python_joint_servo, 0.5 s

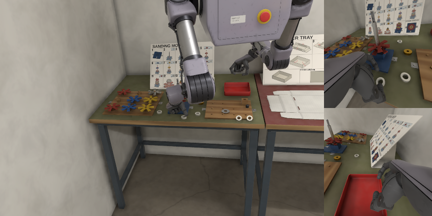R joints 18 2 82 42 -92 -39, 482 -152 866, -34 22 -92, 62 78 -4, 21, tips 15 22 108, 23 71 109, 5 43 74, -11 40 66, -27 37 59. L joints -50 -5 120 6 -30 24, 199 222 809, 13 -38 -91, -91 -42 4, 21, tips 16 -21 108, 23 -71 110, 5 -43 75, -11 -40 66, -27 -38 60. Torso joints 553. Base. Camera -994 308 1494, 88 2 -47, -4 -99 -10
right.servo_j([0.321, 0.034, 1.429, 0.732, -1.605, -0.676])
right.gripper.move(0.021)
right.move_thumb(0.015, 0.022, 0.108)
right.move_index(0.023, 0.071, 0.109)
right.move_middle(0.005, 0.043, 0.074)
right.move_ring(-0.011, 0.040, 0.066)
right.move_little(-0.027, 0.037, 0.059)
left.servo_j([-0.865, -0.090, 2.089, 0.108, -0.518, 0.420])
left.gripper.move(0.021)
left.move_thumb(0.016, -0.021, 0.108)
left.move_index(0.023, -0.071, 0.110)
left.move_middle(0.005, -0.043, 0.075)
left.move_ring(-0.011, -0.040, 0.066)
left.move_little(-0.027, -0.038, 0.060)
torso.move(0.553)
base.move(0.000, 0.000, 0.000)

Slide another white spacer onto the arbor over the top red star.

right.servo_j([0.322, 0.035, 1.429, 0.733, -1.606, -0.676])
right.move_thumb(0.015, 0.021, 0.108)
right.move_ring(-0.012, 0.041, 0.065)
right.move_little(-0.027, 0.038, 0.059)
left.servo_j([-0.819, -0.080, 1.962, 0.118, -0.437, 0.418])
